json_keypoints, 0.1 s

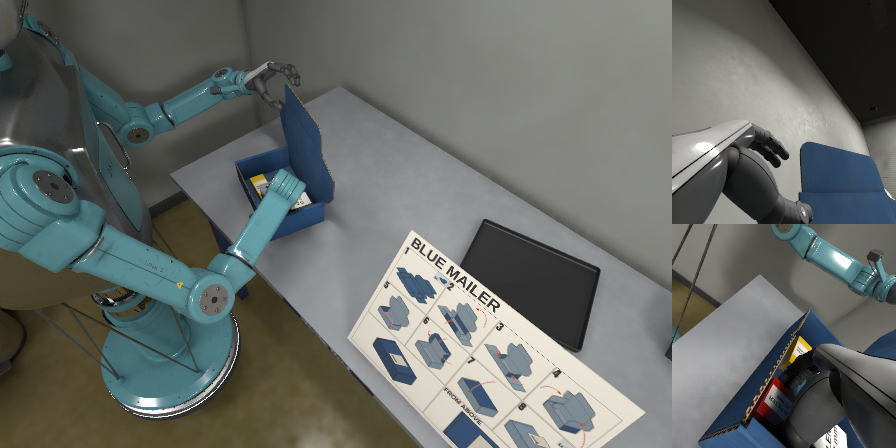R 445 -52 798, 5 0 -100, -2 100 0, 60, tips 15 9 125, 21 84 125, 4 84 125. L 565 128 1024, 30 -93 -22, -62 -1 -78, 60, tips 15 -9 124, 22 -84 125, 4 -84 125. Base. Camera 287 -735 1622, 28 55 -79, 90 -43 1
{"right": {"points": [438.5, -53.1, 917.4, 445.2, -92.7, 797.4, 444.0, -12.2, 797.7], "thumb": [15.3, 8.7, 124.6], "index": [21.5, 84.0, 125.4], "middle": [4.0, 84.5, 125.4]}, "left": {"points": [528.9, 239.5, 1051.1, 540.5, 127.8, 993.1, 590.0, 128.9, 1055.6], "thumb": [15.0, -9.5, 124.3], "index": [21.5, -84.1, 124.9], "middle": [3.8, -84.3, 125.0]}, "base": [0.0, 0.0, 0.000]}

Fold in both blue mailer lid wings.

{"right": {"points": [437.9, -53.4, 909.6, 444.9, -93.8, 789.8, 443.6, -12.8, 789.8], "thumb": [15.2, 8.7, 124.6], "index": [21.3, 84.7, 125.5], "middle": [4.0, 84.9, 125.5]}, "left": {"points": [526.6, 212.4, 1047.1, 544.2, 100.7, 992.7, 584.4, 101.2, 1054.4], "thumb": [15.0, -15.5, 124.3], "index": [21.0, -80.7, 125.0], "middle": [3.8, -82.8, 125.0]}, "base": [0.0, -0.2, 0.000]}
